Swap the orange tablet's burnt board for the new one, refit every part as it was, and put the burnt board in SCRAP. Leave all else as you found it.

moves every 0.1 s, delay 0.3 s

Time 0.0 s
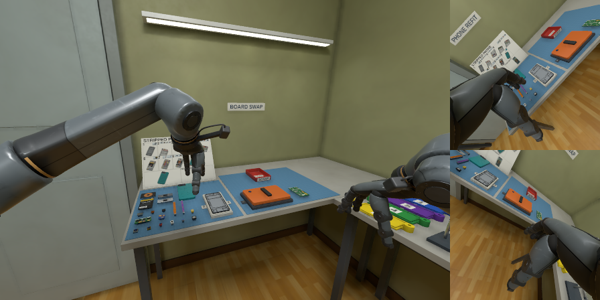C514 R581567342500600500490500600096t517487622i529606624m506607625r482607621e624568252 L477551365500600500509500400096t517513622i529394623m506393625r482393621e410533292 E495514

hold
R500498500 L500498500
R500493500e500493500 L500493500e500493500
R500486500e500486500 L500486500e500486500
R500480499e500481500 L500480499e500481500
R500475499e500477501 L500475499e501478500
R500474500e500476501 L500474500e501476500
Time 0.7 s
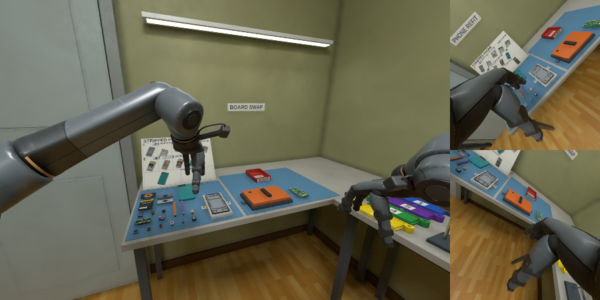C514 R581567342500600500490500600096t517487622i529606624m506607625r482607621e624568252 L477550365500600500509500400096t517513622i529394623m506393625r482393621e410533292 E495514

R500476500e500477501 L500476500e500477500
R500478500e500478500 L500478500e500478500
R500478500e500478500 L500478500e500478500
R500479500e500478500 L500479500e500478500
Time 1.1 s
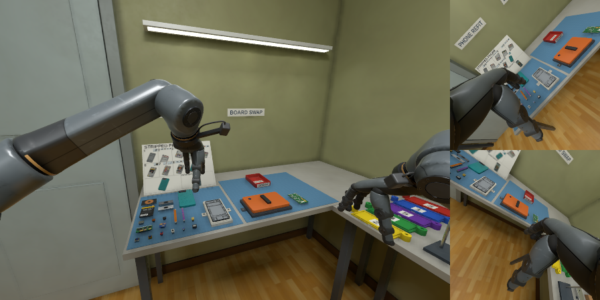C514 R581566342500600500490500600096t517487622i529606624m506607625r482607621e624568252 L477549365500600500509500400096t517513622i529394623m506393625r482393621e411533292 E495514

R500478500e500478500 L500478499e500478500
R499479500e500479500 L499479499e499479500
R499479500e500479500 L499479500e499479500
R500478500e500478499 L500478500e500478500
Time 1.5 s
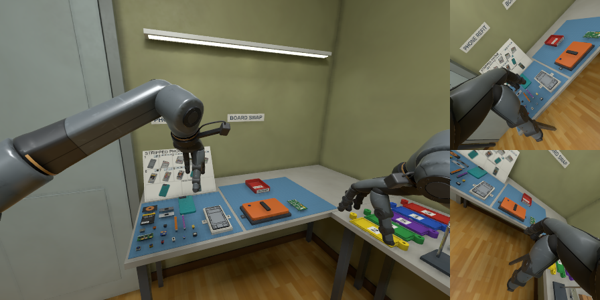C514 R581566342500600500490500600096t517487622i529606624m506607625r482607621e624567252 L477549366500600500509500400096t517513622i529394623m506393625r482393621e411532292 E495514

R500479499e500478499 L500478500e500478500
R500482499e500481499 L500482500e499480500
R500488500e500487499 L500489500e498485500
L500496500
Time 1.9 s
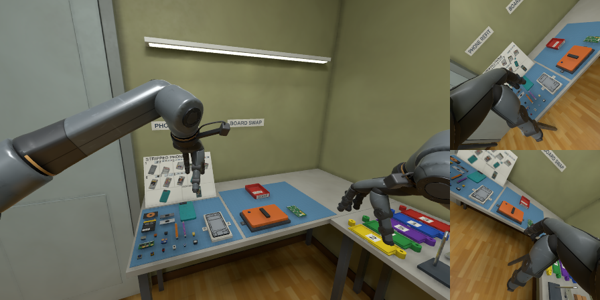C514 R581566342500600500490500600096t517487622i529606624m506607625r482607621e624568252 L477549365500600500509500400096t517513622i529394623m506393625r482393621e411533292 E495514

hold
hold
hold
hold
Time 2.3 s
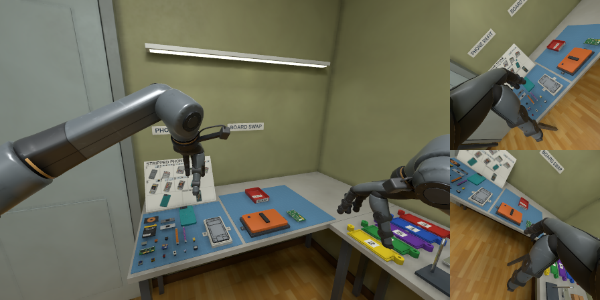C514 R581568342500600500490500600096t517487622i529606624m506607625r482607621e624568252 L477551365500600500509500400096t517513622i529394623m506393625r482393621e410533292 E495514

hold
R500501500499499500500
R500504501498495499500
R500509501496490498500
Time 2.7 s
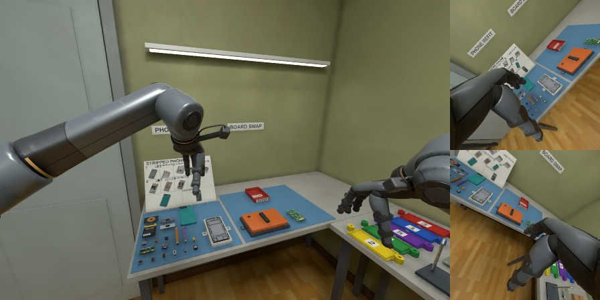C514 R581567342500600500490500600096t517487622i529606624m506607625r482607621e624568252 L477551365500600500509500400096t517513622i529394623m506393625r482393621e410533292 E495514

R499513501494485497500
R499516502492480497500e499499507
R498518503492475498500
R498520503493471499500
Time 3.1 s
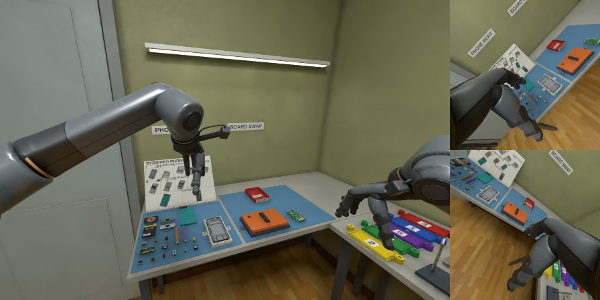C514 R581570342503600496480505598096t517487622i529606623m506607625r482607621e624567252 L477551365500600500509500400096t517513622i529394623m506393625r482393621e410533292 E495514

R498520503494469500500e498499510
R498519503496468502500e498495509
R498517503498468504500e497495511
R498516503500469505500e497496510 Le500500500
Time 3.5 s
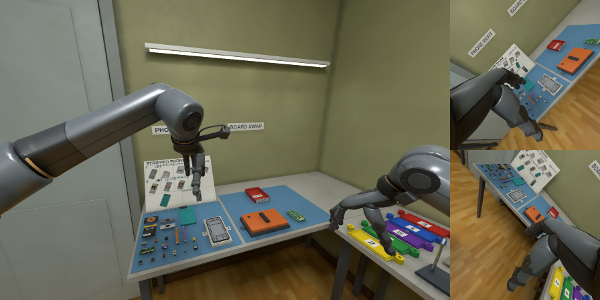C514 R580579343510599487444516581096t517487622i529606623m506607625r482607621e623567256 L477551365500600500509500400096t517513622i529394623m506393625r482393621e410533292 E495514

R498514504502470507500e498496509
R498511505504473508500e498495508
R498508505505477508500e498497508
R498506504505482507500e497498507
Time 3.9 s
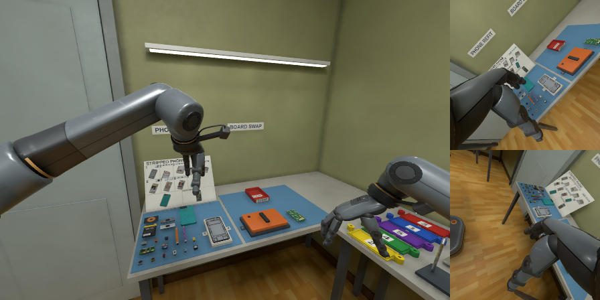C514 R579585344510599488415515550096t517487622i529606623m506607625r482607621e622565261 L477551365500600500509500400096t517513622i529394623m506393625r482393621e410533292 E495514

R498504504504486506500e498497505 Le500500500
R499502503504490504500e499498504
R499501501502495502500
R500501500
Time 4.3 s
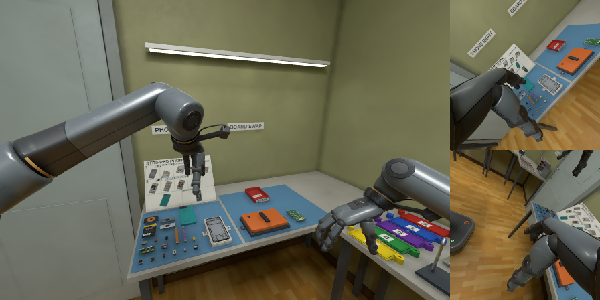C514 R578589347500600497401501515096t517487622i529606623m506607625r482607621e621563264 L477551365500600500509500400096t517513622i529394623m506393625r482393621e410533292 E495514

hold
hold
hold
B500500497
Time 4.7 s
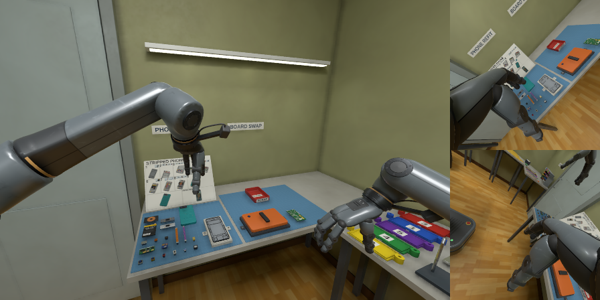C514 R578590347497600499400498508096t517487622i529606623m506607625r482607621e620563265 L477551365500600500509500400096t517513622i529394623m506393625r482393621e410533292 E495514

B501500489
B503500477
B505500465
R502501500 L503500501 B506500454
B506500446
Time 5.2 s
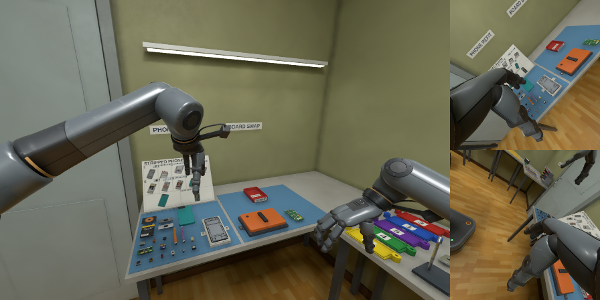C514 R578590347498600499400498508096t517487622i529606623m506607625r482607621e621563265 L477551365500600500509500400096t517513622i529394623m506393625r482393621e411533292 E495514

R501499499 B507500439
R501499498 B508499433
L500499499 B509499427
L501500500 B510499423
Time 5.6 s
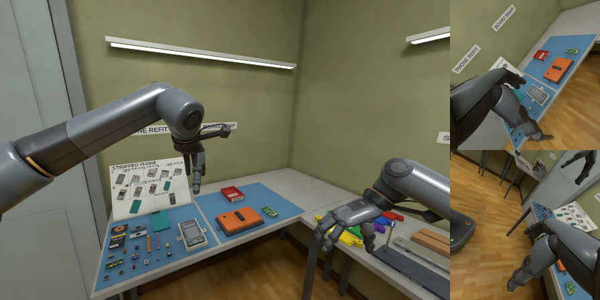C515 R578590347498600499400498508096t517487622i529606623m506607625r482607621e619563267 L477551365500600500509500400096t517513622i529394623m506393625r482393621e409533289 E495514

R501500500 B510499422
B509499421
B509499422
B509499425
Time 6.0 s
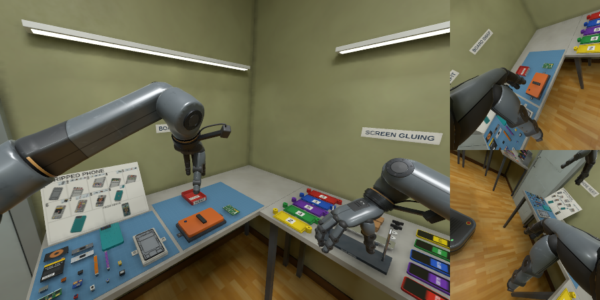C514 R578590347498600499400498508096t517487622i529606623m506607625r482607621e621563265 L478550365500600500509500400096t517513622i529394623m506393625r482393621e411532292 E495514

B509499431
B508499437
B507499444
B506499453
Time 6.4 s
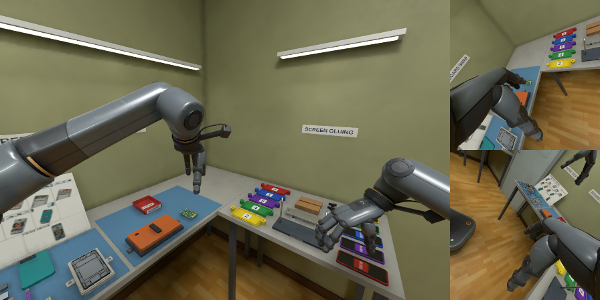C514 R578590347497600499400498508096t517487622i529606623m506607625r482607621e619563268 L478550365500600500509500400096t517513622i529394623m506393625r482393621e409532289 E495514

R499499500 B505500463
L498499499 B503500473
R498500500 L497500500 B502500483
R497500500 L497500499
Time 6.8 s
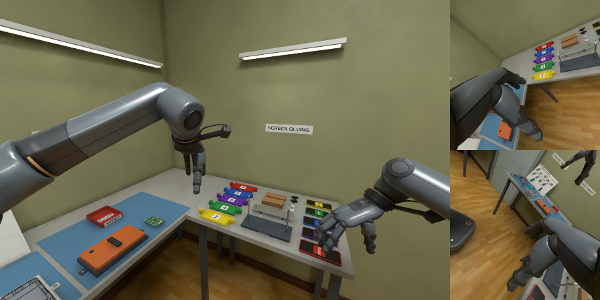C514 R578590347497600499400497508096t517487622i529606623m506607625r482607621e620563266 L478551365499600500509500400096t517513622i529394623m506393625r482393621e409532291 E495514

R498499500 B505500499
B514500501
B524500500
B533500500
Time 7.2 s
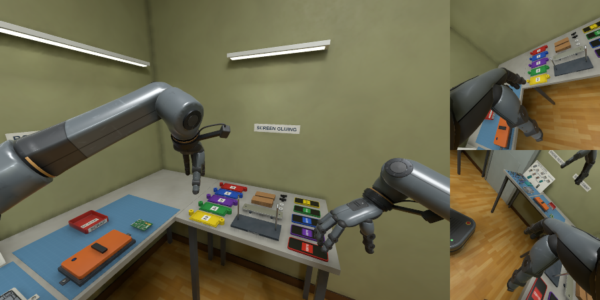C514 R578590347497600499400498508096t517487622i529606623m506607625r482607621e620563265 L477550365500600500509500400096t517513622i529394623m506393625r482393621e410532292 E495514

B541500500
R500501502500500500500 B549500500
B555500500
B560500500
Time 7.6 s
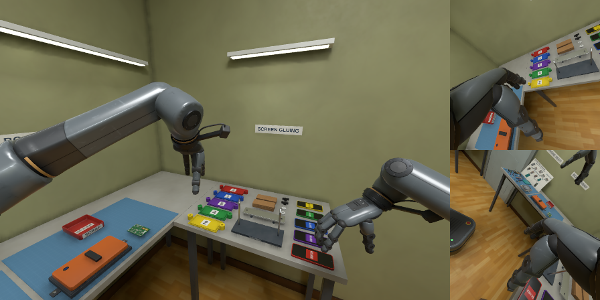C514 R578590347498600500400498508096t517487622i529606623m506607625r482607621e620563266 L477550365500600500509500400096t517513622i529394623m506393625r482393621e410533293 E495514

B563500499
B566500499
B567500499
B567500498
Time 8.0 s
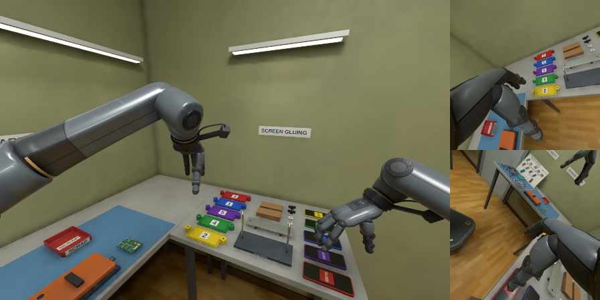C514 R578590347498600500400498508096t517487622i529606623m506607625r482607621e621563262 L477550365500600500509500400096t517513622i529394623m506393625r482393621e411533289 E495514

B565500498
B561500498
L500499499 B557500499
B552500499
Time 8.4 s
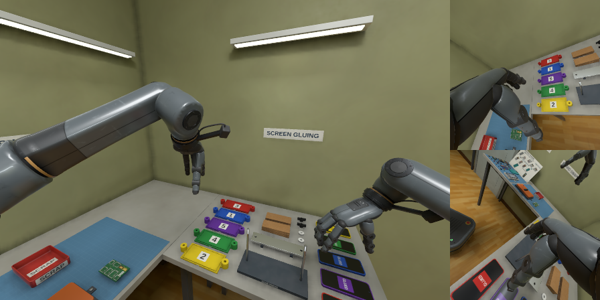C514 R578590347498600500400498508096t517487622i529606623m506607625r482607621e621563262 L477551365500600500509500400096t517513622i529394623m506393625r482393621e411533288 E495514

B546500499
B537500499
B529500499
B520500500
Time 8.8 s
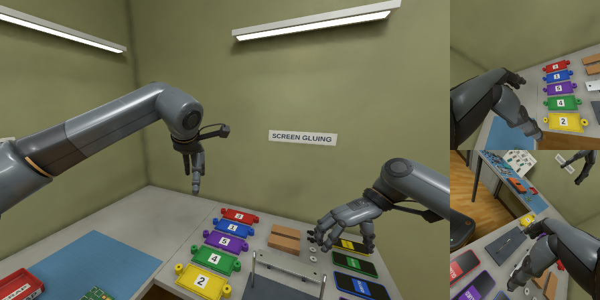C515 R578590347498600500400498508096t517487622i529606623m506607625r482607621e621563262 L477551365500600500509500400096t517513622i529394623m506393625r482393621e411532289 E495514

B510500500
B503500502
B501500508
B502500517
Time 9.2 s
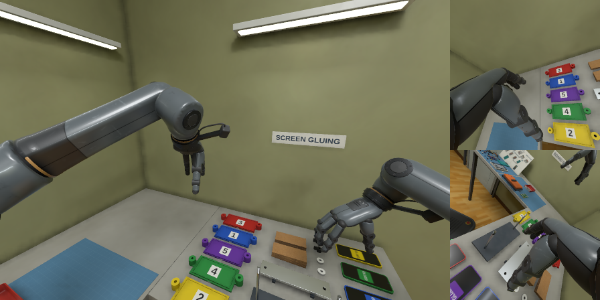C515 R578590347498600499400498508096t517487622i529606623m506607625r482607621e620563264 L477551365500600500509500400096t517513622i529394623m506393625r482393621e410532291 E495514

B503500528
R498501502 L497501502 B504500538
R497500501 L497501501 B505500546
B506500553
